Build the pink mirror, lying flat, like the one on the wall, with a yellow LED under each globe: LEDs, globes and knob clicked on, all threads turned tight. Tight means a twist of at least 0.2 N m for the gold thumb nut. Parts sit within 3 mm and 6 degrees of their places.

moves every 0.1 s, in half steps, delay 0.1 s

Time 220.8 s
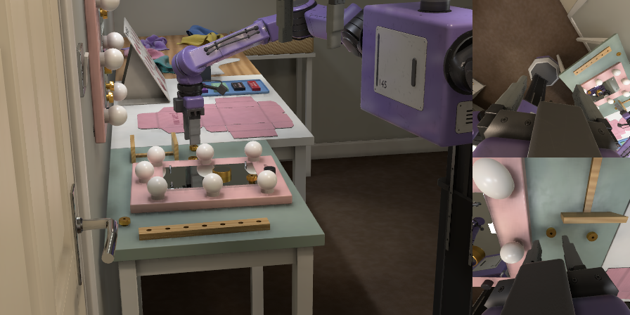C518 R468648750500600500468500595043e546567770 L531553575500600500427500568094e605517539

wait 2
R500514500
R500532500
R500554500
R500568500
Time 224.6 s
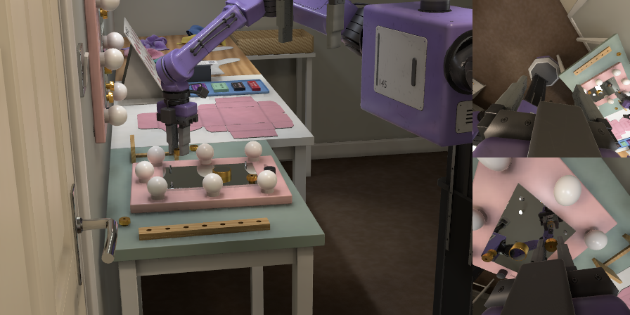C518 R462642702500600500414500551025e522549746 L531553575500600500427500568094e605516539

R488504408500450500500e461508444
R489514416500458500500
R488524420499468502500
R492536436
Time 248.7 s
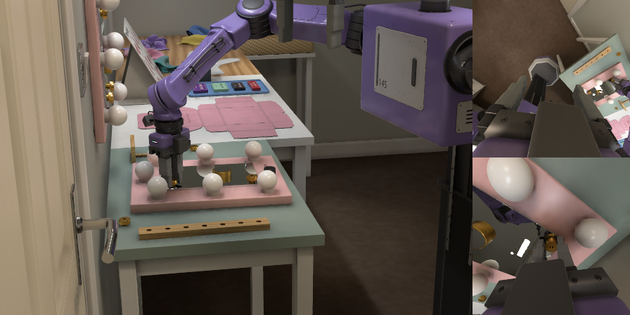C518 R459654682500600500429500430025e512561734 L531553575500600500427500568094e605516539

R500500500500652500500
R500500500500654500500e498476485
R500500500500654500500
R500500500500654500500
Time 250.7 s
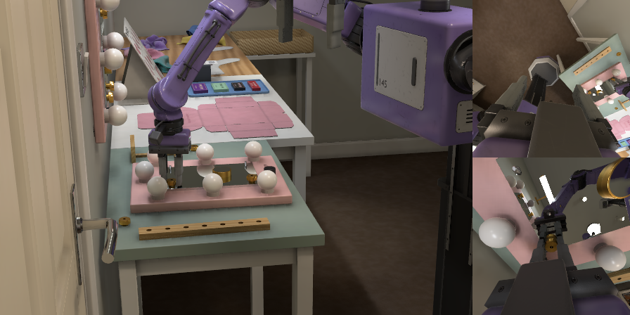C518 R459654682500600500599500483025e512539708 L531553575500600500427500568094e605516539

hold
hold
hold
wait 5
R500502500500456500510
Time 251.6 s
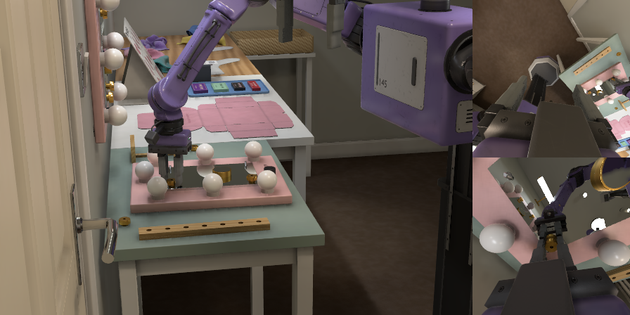C518 R459654682500600500598500480025e512539708 L531553575500600500427500568094e605516539

R500502500500410500500
R500502500500374500500
R500500500500360500500e497524551
R500498500500354500500
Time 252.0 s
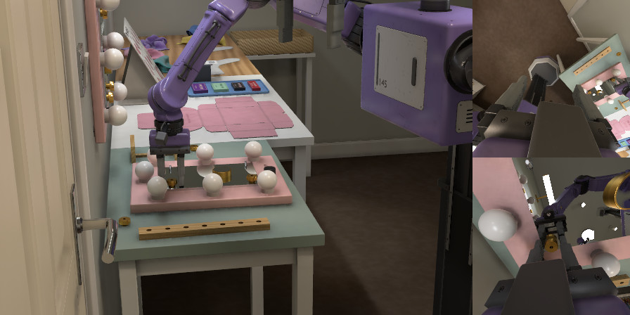C518 R459655682500600500597500524035e511541713 L531553575500600500427500568094e605516539

R500498500500354500500
R500500500500352500500e499532549
R500500500500354500500
R500500500500354500500
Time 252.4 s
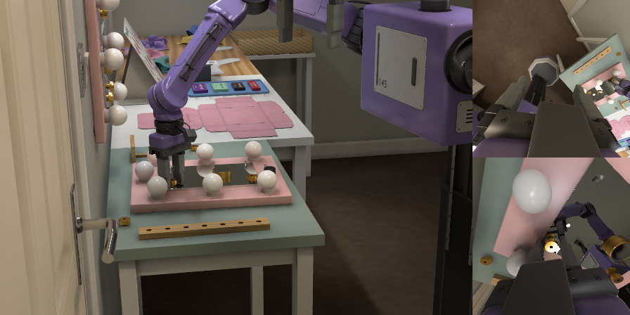C518 R459654682500600500550500586035e511546720 L531553575500600500427500568094e605516539

R500500500500354500500e503532542
R500500500500352500500
R500500500500352500500
R498500501500352500500e502532530
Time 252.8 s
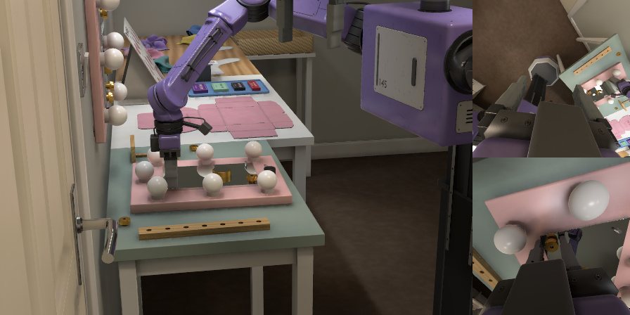C518 R459654682500600500473500596035e511551726 L531553575500600500427500568094e605516539

R499500502500354500500
R500500500500354500500e503530526
R500500500500354500500
R500500500500352500500e504532524
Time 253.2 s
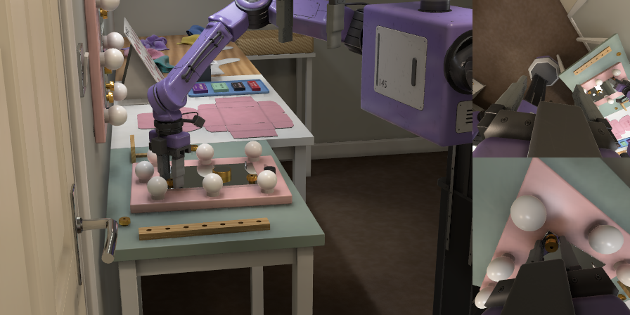C518 R459654682500600500418500557035e511554729 L531553575500600500427500568094e605516539

R500498500499352502500
R500500500500352500500
R500500500500352500500
R500500500500352500500e504526516
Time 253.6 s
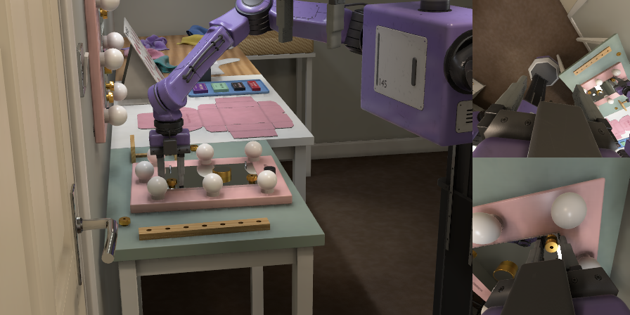C518 R459654682500600500405500470035e512560733 L531553575500600500427500568094e605516539

R500500500500354500500
R500500500500354500500
R499500502500354500500
R500500500500352500500e507522514
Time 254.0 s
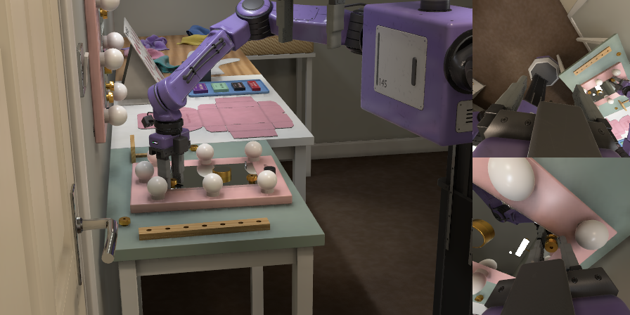C518 R459654682500600500446500416035e512562735 L531553575500600500427500568094e605516539

R500498500500366500500
R502500501500440500500
R500500500500526500465
R500500500500596500500e499488496
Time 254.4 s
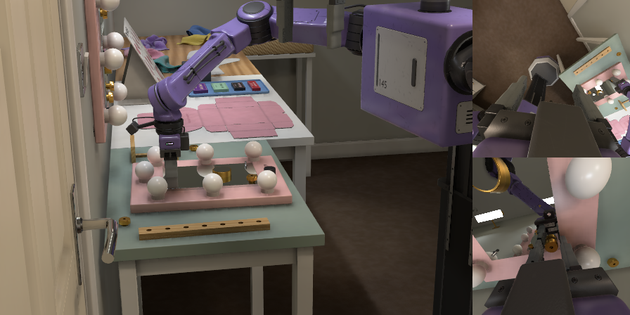C518 R459654682500600500512500401034e513565736 L531553575500600500427500568094e605517539

R500500500500628500500
R500500500500640500500
R500500500500644500500e498478491
R500500500500644500500
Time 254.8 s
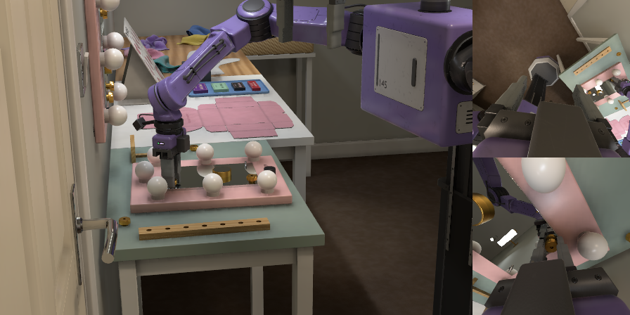C518 R459654682500600500449500414024e512562734 L531553575500600500427500568094e605516539

R500500500500644500500
R500500500500644500500e499478489
R500500500500646500500
R500500500500646500500
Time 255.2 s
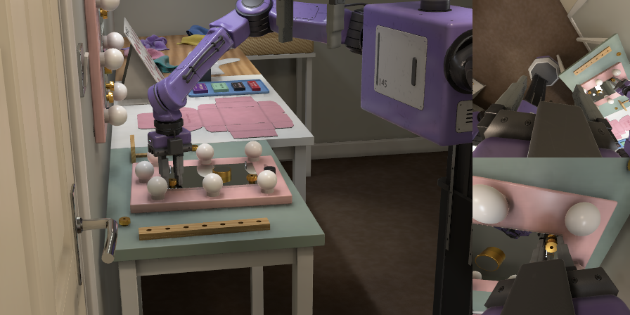C518 R459654682500600500403500475024e512559732 L531553575500600500427500568094e605516539

R500500500500644500500e496476482
R500500500500644500500
R500500500500644500500e497476481
R500500500500644500500
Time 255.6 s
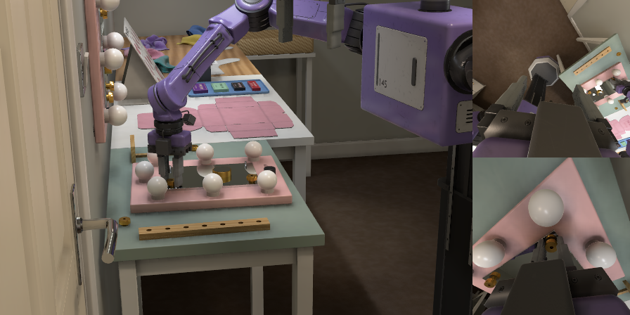C518 R459654682500600500414500551024e511554729 L531553575500600500427500568094e605516539

R500500500500646500500e498474477
R500500500500644500500
R500500500500644500500
R500500500500644500500e499470467
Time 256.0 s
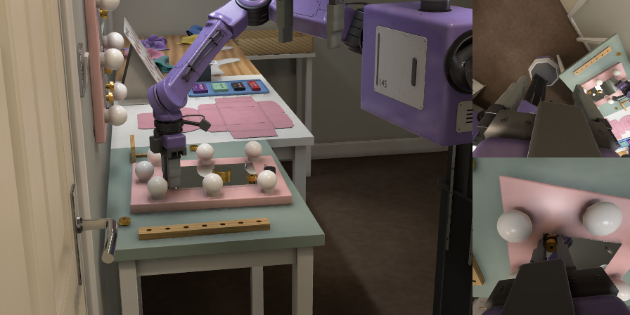C518 R459655682500600500475500597024e511550725 L531553575500600500427500568094e605516539

R500500500500646500500
R500500500500646500500
R500500500500646500500e499470456
R500500500500646500500
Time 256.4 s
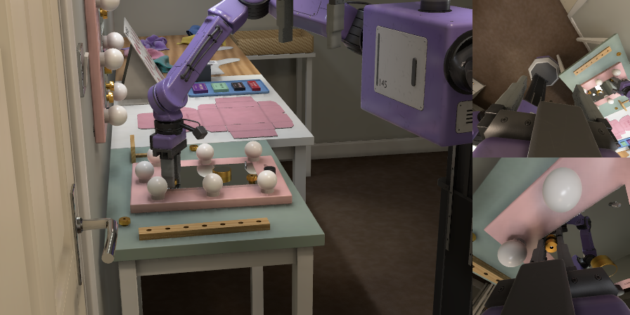C518 R459655682500600500550500587025e511545719 L531553575500600500427500568094e605516539

R500500500500640500500
R499498502500604500500
hold
hold
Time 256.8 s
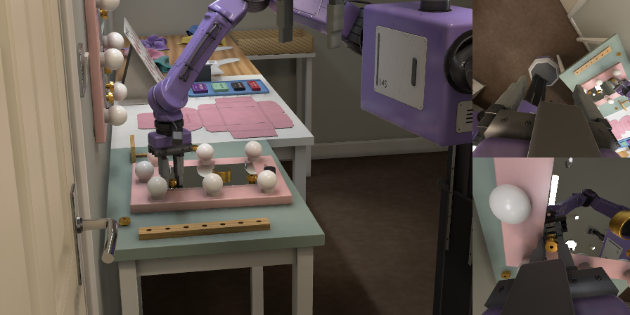C518 R459655682500600500594500535025e511542713 L531553575500600500427500568094e605516539

R500498500
hold
hold
hold
hold
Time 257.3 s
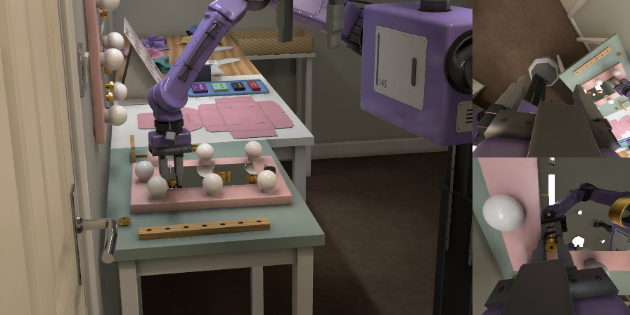C518 R459655682500600500596500529025e511541712 L531553575500600500427500568094e605516539

hold
hold
R500496500
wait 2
R500496500500454500510e500510523
R500496500500408500500
R500498500500368500500e499528551
R502500501500354500500
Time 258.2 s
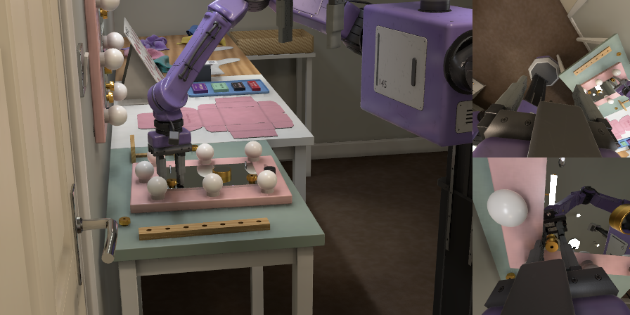C518 R459654682500600500584500554035e511543717 L531553575500600500427500568094e605516539

R502502501500348500500
R500500500500346500500e501534544
R500500500500346500500
R500500500500362500500
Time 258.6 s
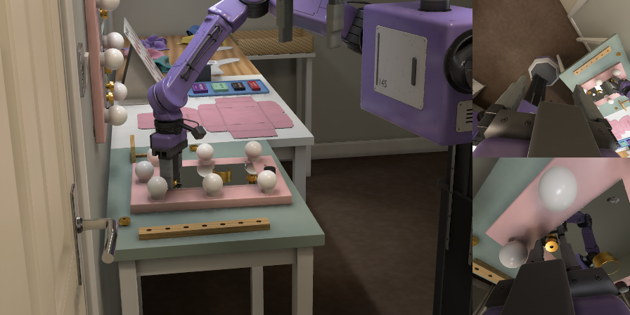C518 R459654682500600500518500598035e511548724 L531553575500600500427500568094e605516539

R499500502500440500500e502514517
R500500500500530500465
R500500500500602500500e499480479
R501500498500636500500
